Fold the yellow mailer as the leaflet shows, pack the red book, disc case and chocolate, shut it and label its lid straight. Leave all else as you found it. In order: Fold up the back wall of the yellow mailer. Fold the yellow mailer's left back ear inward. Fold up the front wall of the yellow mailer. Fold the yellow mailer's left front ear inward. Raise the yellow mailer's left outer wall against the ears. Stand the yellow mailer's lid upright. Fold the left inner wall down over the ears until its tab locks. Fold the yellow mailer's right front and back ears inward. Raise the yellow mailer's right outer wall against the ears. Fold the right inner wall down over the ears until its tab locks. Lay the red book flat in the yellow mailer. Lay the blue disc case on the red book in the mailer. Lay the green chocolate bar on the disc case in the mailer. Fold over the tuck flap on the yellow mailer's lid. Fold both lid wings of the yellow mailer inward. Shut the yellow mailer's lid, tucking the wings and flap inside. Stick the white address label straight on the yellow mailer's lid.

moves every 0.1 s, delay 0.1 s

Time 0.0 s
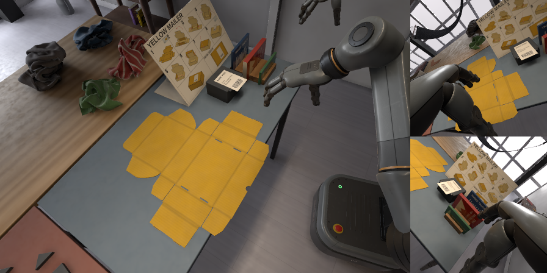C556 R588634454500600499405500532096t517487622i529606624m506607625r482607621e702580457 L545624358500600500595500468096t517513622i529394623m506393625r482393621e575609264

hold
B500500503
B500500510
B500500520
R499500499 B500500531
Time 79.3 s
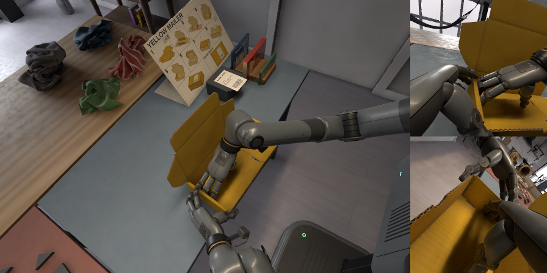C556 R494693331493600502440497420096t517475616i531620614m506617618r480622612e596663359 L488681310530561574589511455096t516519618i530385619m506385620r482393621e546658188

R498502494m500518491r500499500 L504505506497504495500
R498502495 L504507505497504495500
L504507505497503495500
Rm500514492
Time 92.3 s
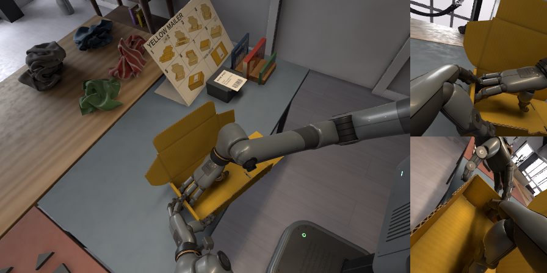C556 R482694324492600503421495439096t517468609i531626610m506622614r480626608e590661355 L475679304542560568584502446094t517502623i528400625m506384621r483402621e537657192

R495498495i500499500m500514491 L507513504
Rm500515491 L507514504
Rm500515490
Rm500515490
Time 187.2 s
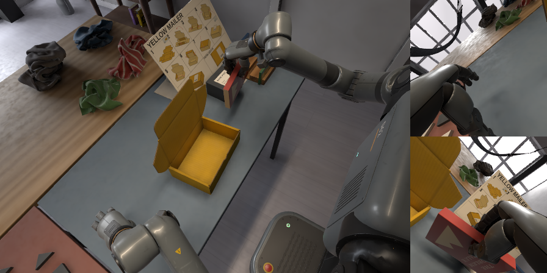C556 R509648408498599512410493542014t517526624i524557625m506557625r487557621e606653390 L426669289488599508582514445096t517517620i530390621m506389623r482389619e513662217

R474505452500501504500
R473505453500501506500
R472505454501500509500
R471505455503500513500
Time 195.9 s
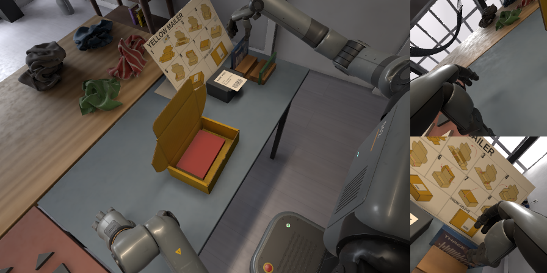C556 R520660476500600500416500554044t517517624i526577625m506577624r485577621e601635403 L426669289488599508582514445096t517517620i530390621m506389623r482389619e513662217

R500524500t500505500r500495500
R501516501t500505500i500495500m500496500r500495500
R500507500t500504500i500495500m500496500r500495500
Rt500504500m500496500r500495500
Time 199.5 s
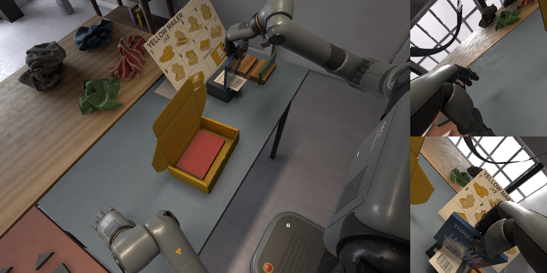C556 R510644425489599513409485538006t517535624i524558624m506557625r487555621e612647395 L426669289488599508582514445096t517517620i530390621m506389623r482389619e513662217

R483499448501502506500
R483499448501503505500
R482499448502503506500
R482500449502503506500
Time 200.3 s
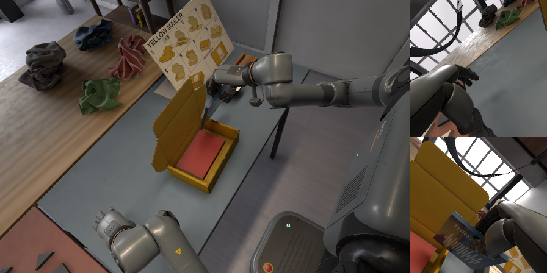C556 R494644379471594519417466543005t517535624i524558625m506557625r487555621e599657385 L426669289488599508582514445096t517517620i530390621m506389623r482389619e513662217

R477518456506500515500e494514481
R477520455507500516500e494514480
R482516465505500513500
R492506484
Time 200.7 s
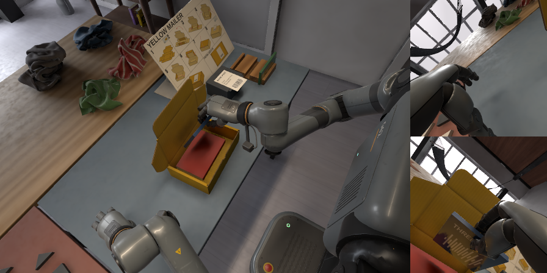C556 R485650361455585527425447541006t517535624i524558625m506557625r487555621e595663377 L426669289488599508582514445096t517517620i530390621m506389623r482389619e513662217

R499501498
hold
hold
hold
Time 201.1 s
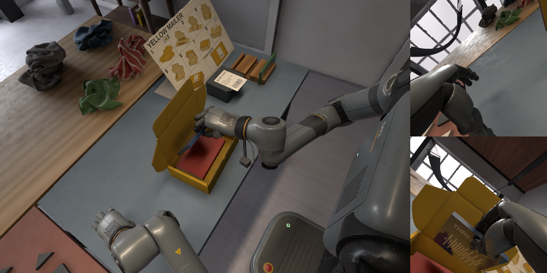C556 R482653355448580529430440539006t517535624i524558625m506556625r487555621e595664375 L426669289488599508582514445096t517517620i530390621m506389623r482389619e513662217

R502512498503500506500
R504524497506499512500
R506529496507499514500
R506529496507499513500e521499502
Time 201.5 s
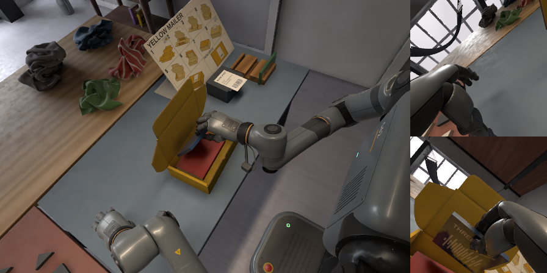C556 R482658354441574532436433536006t517535624i524558625m506556625r487555621e601665375 L426669289488599508582514445096t517517620i530390621m506389623r482389619e513662217

R505529496506498512500
R503527496505498510500
R502523497504499507500i499491497m500497499
R501517499503500505500
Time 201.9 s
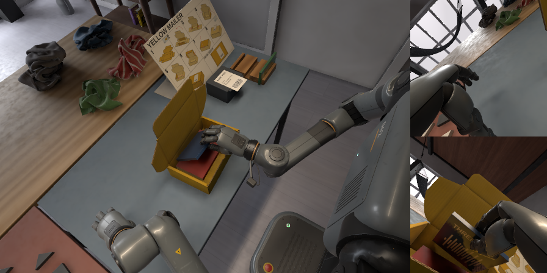C556 R484670353428559537449419528006t517535624i524558625m506556625r487555621e608665375 L426669289488599508582514445096t517517620i530390621m506389623r482389619e513662217

R501510500501500503500
hold
hold
R499500501
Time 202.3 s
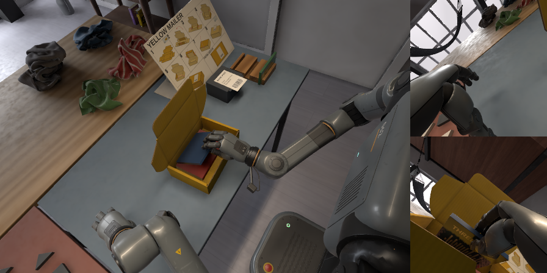C556 R484674352425554538453416526006t517534624i524556625m506557625r487555621e608665375 L426669289488599508582514445096t517517620i530390621m506389623r482389619e513662217

Rt501511497i500495498m500498499r500497499
R498499502499501497500t500504499i500498499m500499500r500499500
R497499502497502493500t500499500i500501500m500501500r500501500
R496498502497502492500t500499500i500501500m500502500r500502500
R497498502497501492500t500499500i500502500m500502500r500502500
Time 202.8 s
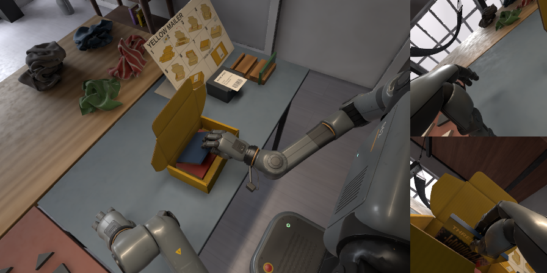C556 R484674353428559538449419529007t517533624i524557625m506557625r487556622e608665374 L426669289488599508582514445096t517517620i530390621m506389623r482389619e513662217

R498501501494501490500t500498500i500503500m500503500r500503500
R499505501492501487500t500495499i501507500m500506500r499507500
R499505501492500485500t500489499i501511500m500511500r499508499e493501497
R498505500492500485500t501484499i501515500m500514500r499512499e490500499
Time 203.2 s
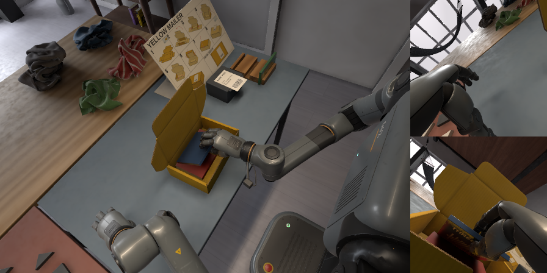C556 R483676353440572534437431535014t516530624i525561625m506561625r486560622e606667371 L426669289488599508582514445096t517517620i530390621m506389623r482389619e513662217

R499506500493500487500t501479498i501516500m500514500r499514500e491501498
R499506500494500490500t501482498m500511500
R499505500494500491500t500487498r499509500
R500506501494500490500t500494499
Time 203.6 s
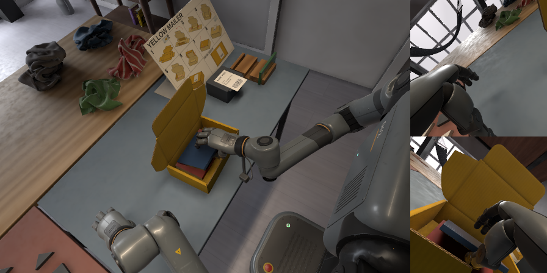C556 R483679353455586525425449542052t517509622i526578625m506577625r485575621e603667370 L426669289488599508582514445096t517517620i530390621m506389623r482389619e513662217

R501506500494500490500t500498500
R501505499494500490500t500501501
R501505499495500490500t500503501
R501505499495500490500t500504501
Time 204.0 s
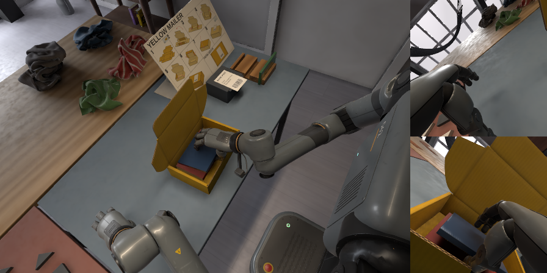C556 R483682353469594517418465545058t517505622i527580625m506580625r484580621e599667369 L426669289488599508582514445096t517517620i530390621m506389623r482389619e513662217

R501502500493501489500t500505500
R502496500493501488500t500505500
R500481499496500492500t500505500e482496503
R498469500
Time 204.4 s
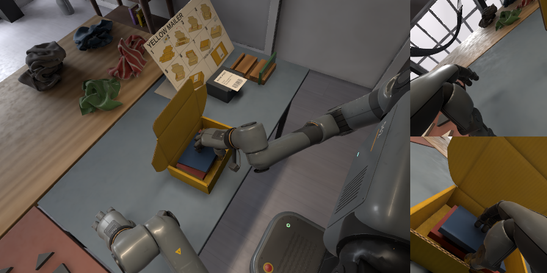C556 R485683352486599508414484548054t517510623i527580625m506580625r484580621e593667368 L426669289488599508582514445096t517517620i530390621m506389623r482389619e513662217

R499478501t500503501
R500492501
hold
hold
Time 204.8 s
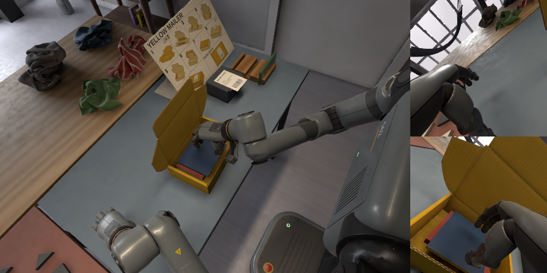C556 R484674352488599507413486548050t517514624i527580625m506580625r484580621e588666369 L426669289488599508582514445096t517517620i530390621m506389623r482389619e513662217

R505483513t500502500i500497500m500498500r500498500
R512467527t500503500i500498500
R517469537t500502500i500498500
R521479543499500499500t500504500i500498500m500498500
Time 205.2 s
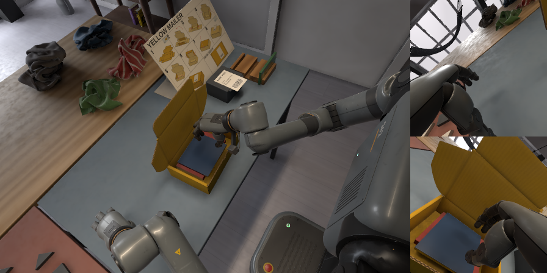C556 R486667358488599507413486548047t517515624i526578625m506578625r485579621e589665372 L426669289488599508582514445096t517517620i530390621m506389623r482389619e513662217

R522486545t499500500i500499500m500499500
R523489545500500499500e524493516
R523490545500501499500
R523490546500501499500t500499500
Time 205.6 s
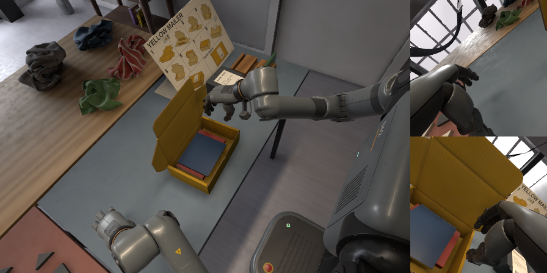C556 R496660378489599506413488548044t517517624i526577625m506577625r485578621e598662378 L426669289488599508582514445096t517517620i530390621m506389623r482389619e513662217

R524491545500500499500
R526492544500501498500
R530494542499501498500
R532496540499501498500
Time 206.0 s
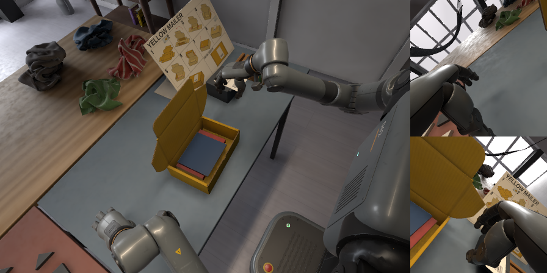C556 R505656396490599505413489549044t517516624i526577625m506577625r485578621e607659383 L426669289488599508582514445096t517517620i530390621m506389623r482389619e513662217

R535498538499502498500
R537499538499502498500
R537500537499502498500
R537500536499502497500
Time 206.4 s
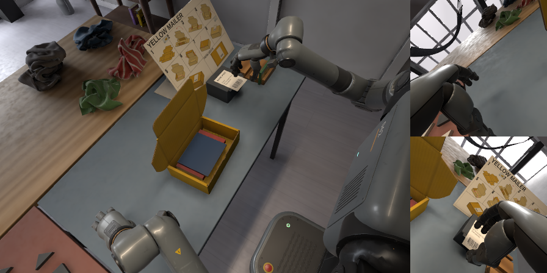C556 R521655416494600503414493551044t517516624i526577625m506577625r485578621e618657383 L426669289488599508582514445096t517517620i530390621m506389623r482389619e513662217

R537500537499501497500
R537500537499501497500
R536502537499502497500
R534505537499502498500
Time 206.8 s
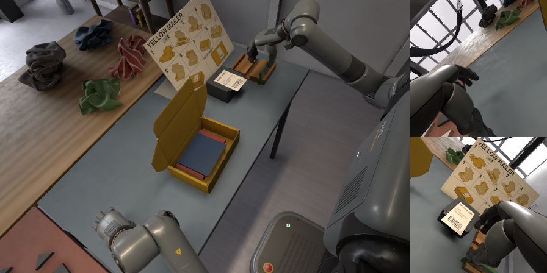C556 R538655432497600501415497553044t517516624i526577625m506577625r485578621e626655384 L426669289488599508582514445096t517517620i530390621m506389623r482389619e513662217

R525516537
R514528537500501499500
R505537535
R498539529
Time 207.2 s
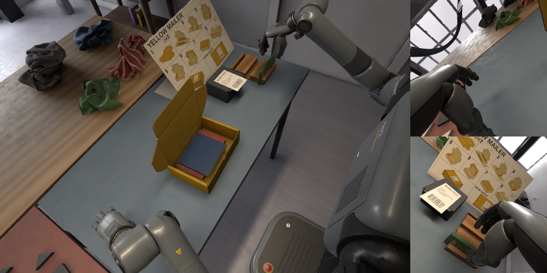C556 R549662449499600500416500554044t517516624i526577625m506577625r485578621e629653384 L427669289488599508582514445096t517517620i530390621m506389623r482389619e513662217

R497525517
R499509505
hold
hold
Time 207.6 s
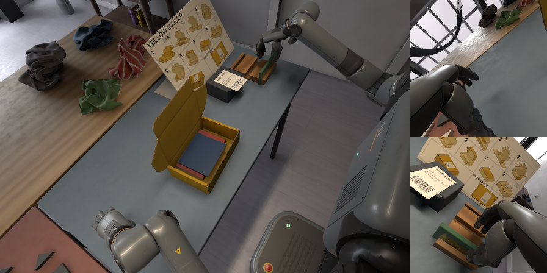C556 R548673457500600500416500554044t517516624i526577625m506577625r485578621e627653384 L426669289488599508582514445096t517517620i530390621m506389623r482389619e513662217

hold
R499500500
hold
R499499500
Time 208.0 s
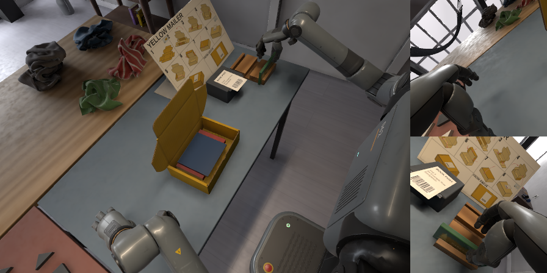C556 R548673457500600500416500555044t517516624i526577625m506577625r485578621e627654384 L426669289488599508582514445096t517517620i530390621m506389623r482389619e513662217

hold
hold
hold
R501513500t500505500i500495500m500494500r500495500
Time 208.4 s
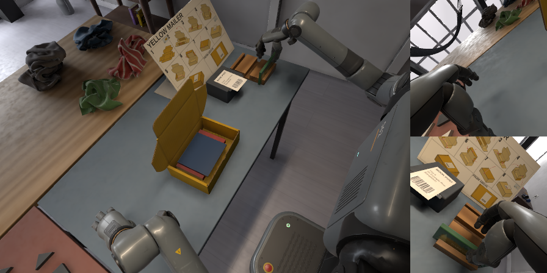C556 R548673457500600500416500555044t517516624i526577625m506577625r485578621e627654384 L426669289488599508582514445096t517517620i530390621m506389623r482389619e513662217

R502525499500501500500
R502524499t500505500i500495500m500494500r500495500
R501516500t500505500i499495500m500494500r500495500
R500508500t500504500i499495500m500494500r500495500
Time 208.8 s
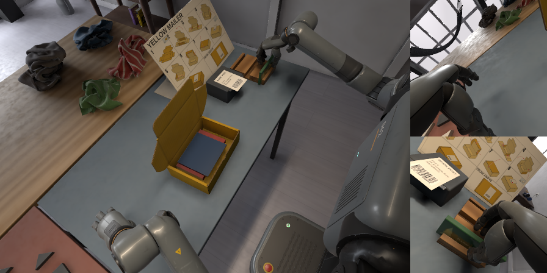C556 R549681457500600500417500555034t517521624i526572625m506571625r485573621e628656382 L426669289488599508582514445096t517517620i530390621m506389623r482389619e513662217

R500502500t500505500i499495500m500494500r500495500
Rt500505500i499494500m500494500r500495500
Rt500505500i499494500m500494500r500495500
Rt500505500i499494500m500494500r500495500
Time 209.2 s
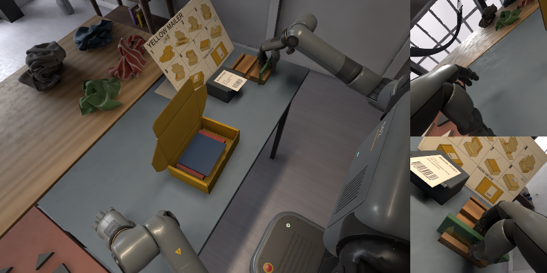C556 R549682457500600500417500555021t517526624i525565625m506563625r486567621e628656381 L426669289488599508582514445096t517517620i530390621m506389623r482389619e513662217

Rt500505500i499494500m500494500r500495500
Rt500506500i499494500m500494500r500495500
Rt500506500i499494500m500494500r500495500
Rt500501499i499494499m500499499r500495500
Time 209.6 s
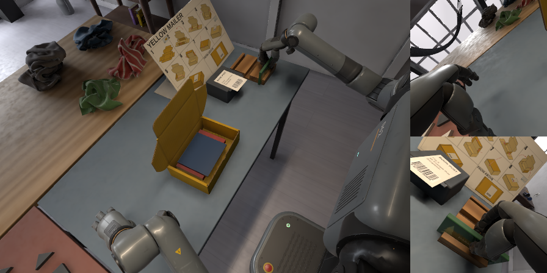C556 R549682457500600500417500555009t517532624i524558625m506557626r486561621e628656381 L426669289488599508582514445096t517517620i530390621m506389623r482389619e513662217

Rt500504499i500498499m500497499r501493500
Rt501508498i500497499m500497498r501491500
Rt501513496i500496498m500496498
Rt501514496i500495498m500496498r500497499
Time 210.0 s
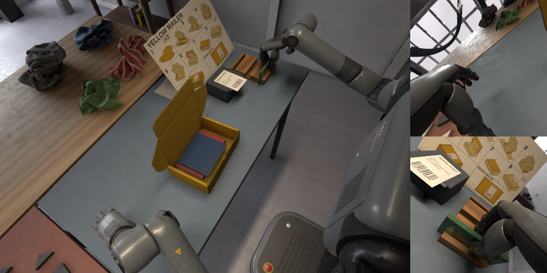C556 R549682457500600500417500555008t517532624i524556625m506556625r487554622e628656381 L426669289488599508582514445096t517517620i530390621m506389623r482389619e513662217

Rr500495498
R501500500
Rr500496498
R501500500
hold
R501500500
hold
R498492495
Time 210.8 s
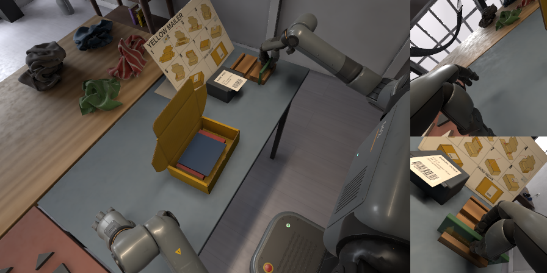C556 R549682457500600500416500555007t516532624i524555624m506555625r487555622e628656381 L426669289488599508582514445096t517517620i530390621m506389623r482389619e513662217

R493479488
R486468480
R482462473
R479464468
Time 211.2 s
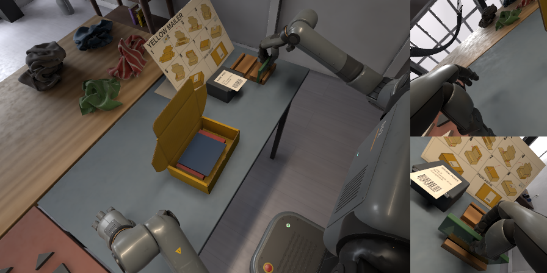C556 R546675452500600500417500555006t517533624i524556625m506555625r487554621e628656382 L426669290488599508582514445096t517517620i530390621m506389623r482389619e513662217

R476470464500499500500
R474480460500498501500
R473489456501497502500
R473496454501497503500
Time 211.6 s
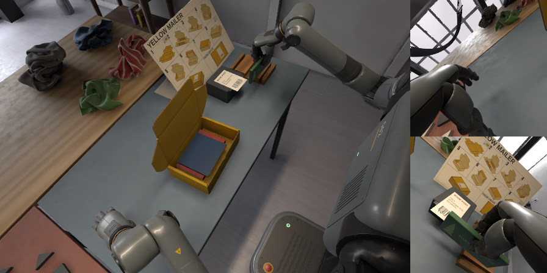C556 R536662436499600501416499554006t517533624i524557625m506555625r487553621e625656383 L426669289488599508582514445096t517517620i530390621m506389623r482389619e513662217

R473498453501497503500
R471498454502497503500
R469499456502498504500
R466500459502499504500
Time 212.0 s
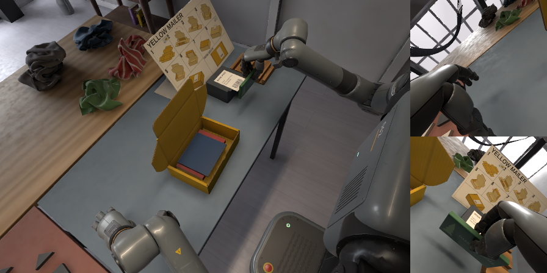C556 R524660416495600504414494550006t517533624i524557625m506555625r487553621e621659380 L426669289488599508582514445096t517517620i530390621m506389623r482389619e513662217

R463500461502499504500
R462500462502499505500
R462500463502500506500
R461500463503500506500
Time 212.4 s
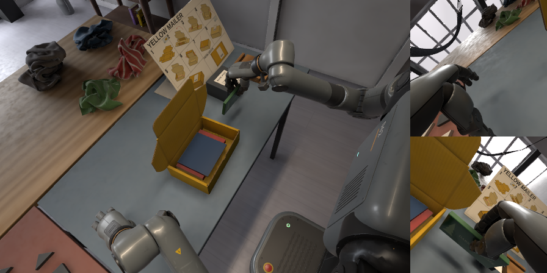C556 R508660398488599507414486549006t517533624i524557625m506555625r487553621e611662378 L426669289488599508582514445096t517517620i530390621m506389623r482389619e513662217

R462500463503500506500
R465502461504499508500
R469504459506499511500
R475505460508500514500
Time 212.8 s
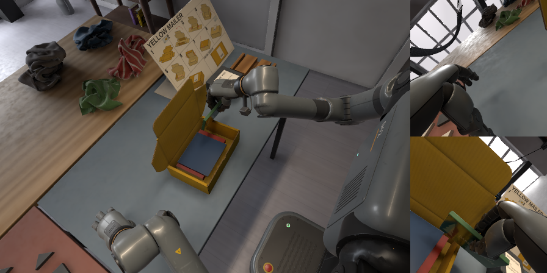C556 R491660381478597512416475548006t517533624i524557625m506555625r487553621e599665374 L426669289488599508582514445096t517517620i530390621m506389623r482389619e513662217

R482506461509500516500
R485506463509500516500
R486506464509500516500
R489505472508500513500
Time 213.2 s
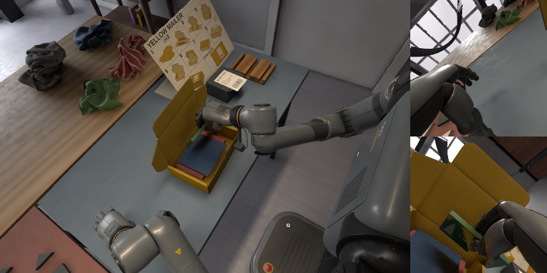C556 R481662364458587524424451543006t517533624i524557625m506555625r487553621e599669365 L426669289488599508582514445096t517517620i530390621m506389623r482389619e513662217

R495502487
hold
R501500501500499501500
hold
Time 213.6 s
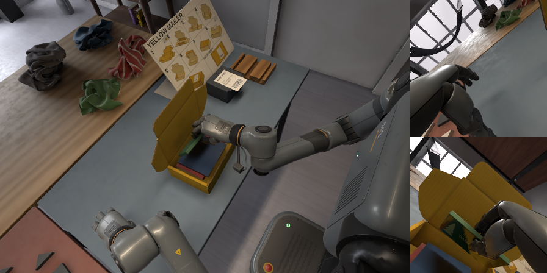C556 R478664356448580530430440540006t517533624i524557625m506555625r487553621e600671361 L426669289488599508582514445096t517517620i530390621m506389623r482389619e513662217

hold
R501510500505502506500e508500503
R502522499510503511500t500512496i500494498m500498499e515500502
R503528498511503513500e514500501
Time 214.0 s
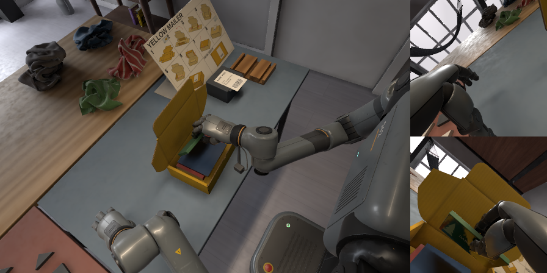C556 R478665357445577533434436538006t517533624i524557625m506555625r487553621e602671362 L426669289488599508582514445096t517517620i530390621m506389623r482389619e513662217

R502528497511502514500e508499503
R501526498509501511500e503498505
R500522498505500507500
R500512500502500504500
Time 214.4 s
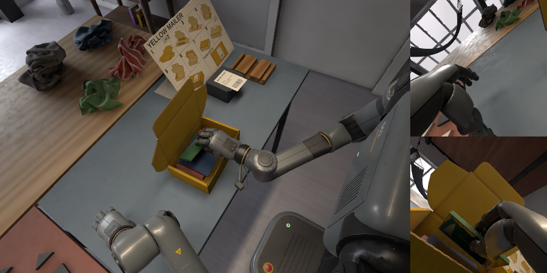C556 R479677356433559546448419529006t517533624i524557625m506555625r487553621e606670363 L426669289488599508582514445096t517517620i530390621m506389623r482389619e513662217

hold
hold
hold
hold
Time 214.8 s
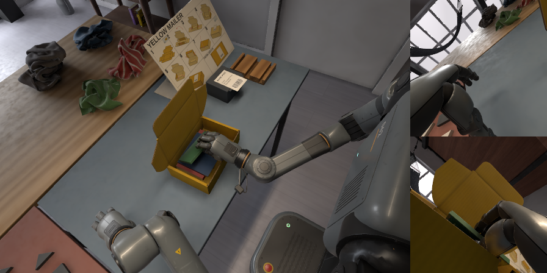C556 R479680356431556547451417527006t517533624i524557625m506555625r487553621e605670364 L426669289488599508582514445096t517517620i530390621m506389623r482389619e513662217

R500499501498499499500t500509498i500495499
R500498501496497498500t500503500i500498500m500499500r500499500
R501498501495496497500t500499500i500501500m500501500r500501500
R501498500495497497500m500502500r500502500
